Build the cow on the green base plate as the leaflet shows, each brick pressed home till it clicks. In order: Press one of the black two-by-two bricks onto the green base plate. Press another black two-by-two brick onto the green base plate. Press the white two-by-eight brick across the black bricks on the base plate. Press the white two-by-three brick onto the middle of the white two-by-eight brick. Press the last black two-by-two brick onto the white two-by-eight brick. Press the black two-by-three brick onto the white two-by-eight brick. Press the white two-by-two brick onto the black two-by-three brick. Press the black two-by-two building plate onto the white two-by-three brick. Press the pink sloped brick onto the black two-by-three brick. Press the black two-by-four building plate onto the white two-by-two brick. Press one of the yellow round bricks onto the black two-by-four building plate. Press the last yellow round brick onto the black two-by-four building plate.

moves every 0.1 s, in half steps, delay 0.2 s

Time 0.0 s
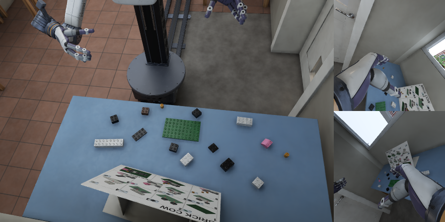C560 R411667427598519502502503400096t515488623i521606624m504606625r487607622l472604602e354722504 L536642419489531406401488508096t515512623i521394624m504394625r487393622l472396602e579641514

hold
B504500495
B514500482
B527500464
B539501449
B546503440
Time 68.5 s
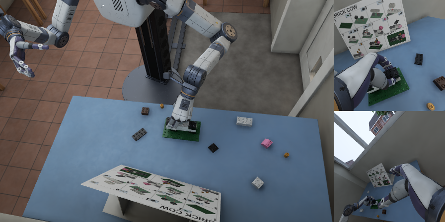C560 R364668410593519470469503405096t515488623i521606624m504606625r487607622l472604602e335722501 L485735373465594500518507598026t515474624i523433625m505433625r490458556l478458551e547711467

L500502500
hold
hold
hold
hold
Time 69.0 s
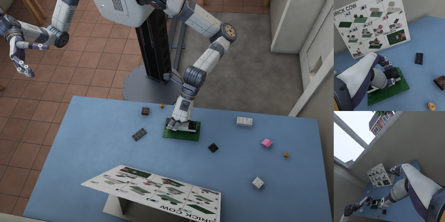C560 R364667410593519470469503405096t515488623i521606624m504606625r487607622l472604602e335722501 L485736373465594500518507598026t515474624i523433625m505433625r490458556l478458551e546711467

hold
L500502500
L500506500
L500514500
L500520500
L503528501
L502534499
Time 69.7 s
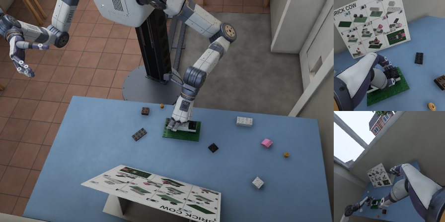C560 R364667410593519470469503405096t515488623i521606624m504606625r487607622l472604602e335722501 L485737373464593499518508598025t515474624i523433625m505434625r490458556l478458551e546711468

L500530500
hold
hold
L500514500t501477493i499511497m500510497
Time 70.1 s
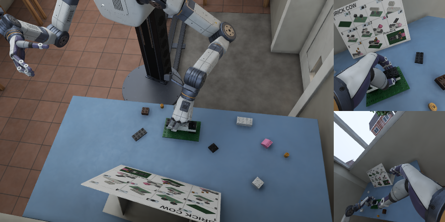C560 R364667411593519470469503405096t515488623i521606624m504606625r487607622l472604602e335722501 L485738373464593498518509598025t516474624i524433625m506434624r490458556l478458551e546712468

L500502500504500499500t500492498i500504499m500504499
L500502500t500501500i500499500m500499500
L500500500t500503500i500497500m500497500
Lt500504500i500495500m500495500
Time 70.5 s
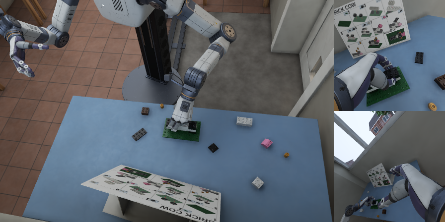C560 R364668410593519470469503405096t515488623i521606624m504606625r487607622l472604602e335722501 L485738373464593500518507598027t516475624i524433625m506433625r490458556l478458551e546711468

Lt500507500i500491500m500492500r500500503l500501504
L500498500i500494500m500494500r500501504l500501503
Lt499503500r500502507l501502506
Lr500500504l501500503
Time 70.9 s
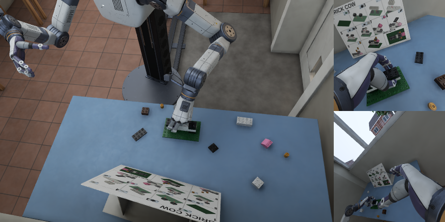C560 R364667410593519470469503405096t515488623i521606624m504606625r487607622l472604602e335722501 L485738373465593500518507598037t516480624i524427625m506428625r490458557l478459552e546711468

Lr500499503l500500503
L500498500t500505500i500495500m500494500r500500502l500500502
L500480500r500500502
L505460496
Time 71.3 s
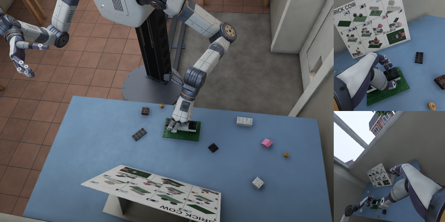C560 R364667410593519470469503405096t515488623i521606624m504606625r487607622l472604602e335722501 L485737373465593500518507598044t515483624i524424625m506424625r490458563l478460557e546711468

L525448481500492500500r500501501l501500501
L549450463500484500500
L568472449500478500500r500501501
L579494439500474500500l500501501
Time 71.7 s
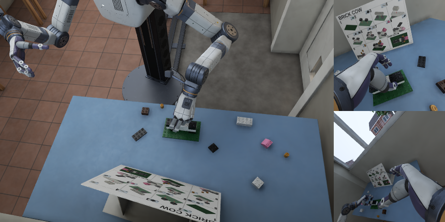C560 R364667410593519470469503405096t515488623i521606624m504606625r487607622l472604602e335722501 L488729370465594498514507599053t515488624i524419625m506419625r490459565l479460559e547709466

L585508437500472500500
L585510437498472501500
L585510437498472501500
L583508438497472499500e502486472
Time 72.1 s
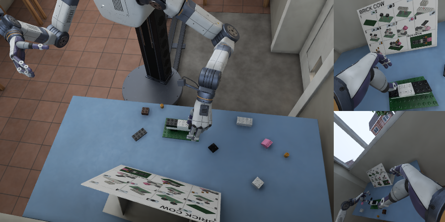C560 R364667410593519470469503405096t515488623i521606624m504606625r487607622l472604602e335722501 L505728357465593492495507600054t515488624i524419625m506419625r490460566l478461560e548707461

L583508438497472499500
L583510438497474499500
L583510438500472500500
L583508438500472500500
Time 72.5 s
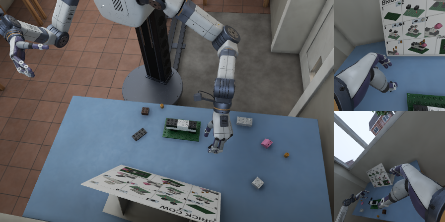C560 R364667410593519470469503405096t515488623i521606624m504606625r487607622l472604602e335722501 L521729345467593485478508597054t515488624i524419625m506419625r490460566l478461560e548705455

L583508438497472499500
L584510435497472499500
L584510435499472498500
L583508438499472498500
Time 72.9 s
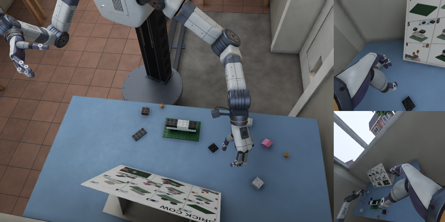C560 R364667410593520470469503405096t515488623i521606624m504606625r487607622l472604602e335722501 L539731331470593479459508591054t515488624i524419625m506419625r490460566l478461560e546701446

L578508441497472499500
L574510443497474499500e465468431
L557516454499480498500
L539522471499486498500
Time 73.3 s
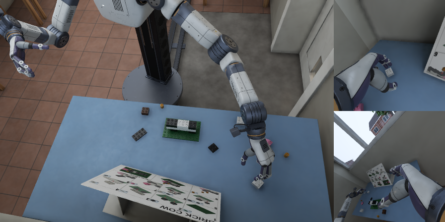C560 R364667410593520470469503405096t515488623i521606624m504606625r487607622l472604602e335722501 L558733316475593472440508579054t515488624i524419625m506419625r490460566l478461560e541696433

L518522486
L506510494
hold
hold
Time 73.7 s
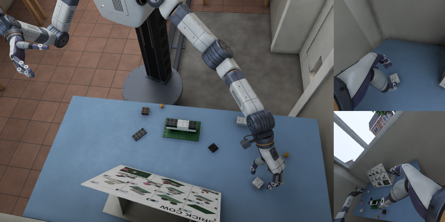C560 R364668410593520470469503405096t515488623i521606624m504606625r487607622l472604602e335722501 L566737311478593470434508574054t515488624i524419625m506419625r490460566l478461560e534692422

hold
L499522498t500495500i500505500m500504500
L499542498
L497552497t500495500m500504500
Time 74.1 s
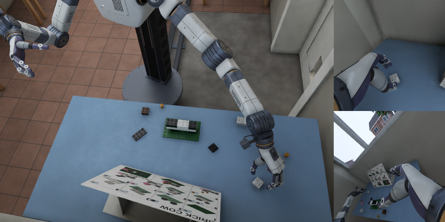C560 R364667410593519470469503405096t515488623i521606624m504606625r487607622l472604602e335722501 L565737311478593470434509574054t515488624i524419625m506419625r490460566l478461560e534692422

L497548499t500496500i500504500m500504500
L497532499t500496500i500504500m500504500
L500514500t500496500i500504500m500504500
L500504500t500496500i500504500m500504500
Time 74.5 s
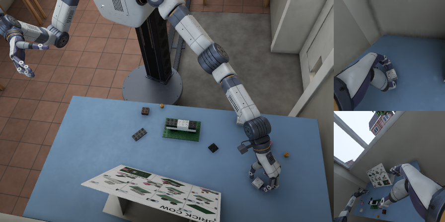C560 R364668410593519470469503405096t515488623i521606624m504606625r487607622l472604602e335722501 L565748310478593470434508575042t515482624i524425625m506424625r490460566l478461560e530693419

Lt500496500i500504500m500504500
Lt500496500i500504500m500504500
Lt500496500i500504500m500504500
Lt500496500i500504500m500504500
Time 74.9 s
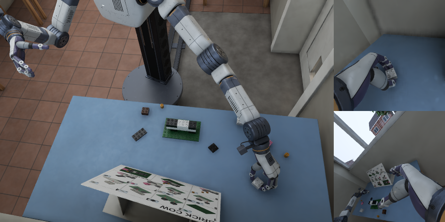C560 R364667410593519470469503405096t515488623i521606624m504606625r487607622l472604602e335722501 L565748310478593470434509574032t515477624i524431625m506429625r490460566l478461560e529693419

Lt500501500i499499500m500504500
Lt500493498i499502499m500502499
Lt501481495i499507498m500506497r500500498l501499498
L500498500t502471491i498513497m500510496r500500497
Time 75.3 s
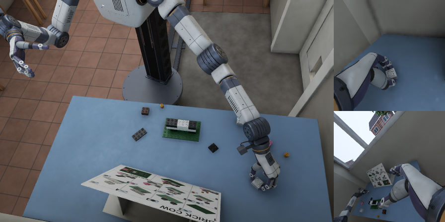C560 R364667410593519470469503405096t515488623i521606624m504606625r487607622l472604602e335722501 L565748310478593470434508574030t515477625i524432625m506433625r490460566l478461560e529693419

L499478503t503471490i498514496m500513495l501500497
L492458507500504500500i498515496m500514495r500500497l501500497
L471456522500510500500r500500497e539522550
L451466537500516500500m499514495r500500497l500500498e543534568
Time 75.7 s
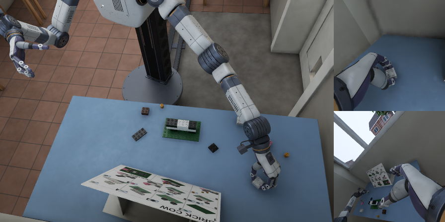C560 R364668410593519470469503405096t515488623i521606624m504606625r487607622l472604602e335722501 L565746310478593470434509575026t515473624i523432625m506432625r490460563l479461557e530694420

L436476550500520500500t503472490r500500497l500500498
L424480558500526500500
L414482566500530500500r500499497l500499498
L411484569501530502500
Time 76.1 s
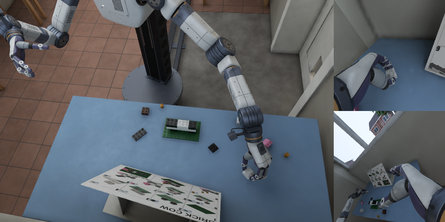C560 R364668410593519470469503405096t515488623i521606624m504606625r487607622l472604602e335722501 L556739318476593472441509581026t515473624i524432625m506432625r490460560l479461555e539699433

L413484568501528502500
L411484569501530502500r500499499l500499498
L413484568501530502500
L413484568501530502500
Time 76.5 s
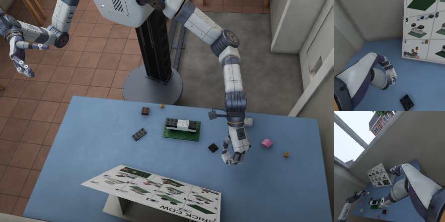C560 R364667410593519470469503405096t515488623i521606624m504606625r487607622l472604602e335722501 L535735334471593478461510592026t515473624i523432625m506432625r490459557l478460552e545704448

L413484568501530502500r500499499l500499500
L413484568501530502500e508504537
L412484566501530502500
L410484567503530501500
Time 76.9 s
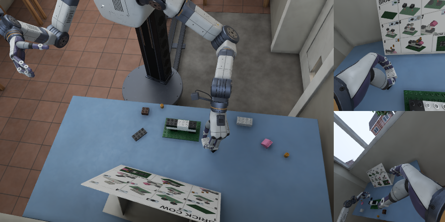C560 R364667410593519470469503405096t515488623i521606624m504606625r487607622l472604602e335722501 L516731349467593485482510598026t515473624i523432625m506432625r490458556l478458551e547707458

L412484566503530501500
L412484566501528502500
L421490561501526502500
L443504544500520500500
